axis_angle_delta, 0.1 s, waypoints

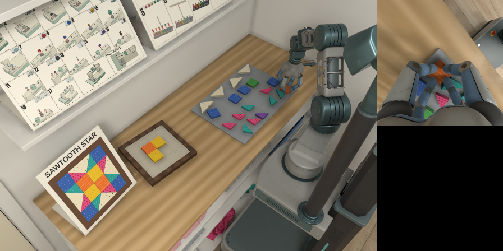R 361 -442 36, 0 0 -100, 1 100 0, 29, tips 0 -24 158, 24 0 158, 0 24 158, -25 0 157. Base. Camera -102 852 1229, 43 -49 -76, -76 -65 -1

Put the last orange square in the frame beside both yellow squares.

position: 0.0 0.1 1.1; rotation: 0.99 0.04 0.17 0.1; gripper: 1.4; thumb: 0.0 0.5 -0.2; index: -0.6 0.0 -0.3; middle: 0.0 -0.6 -0.2; ring: 0.5 0.0 -0.2
base: 0.0 0.0 0.0
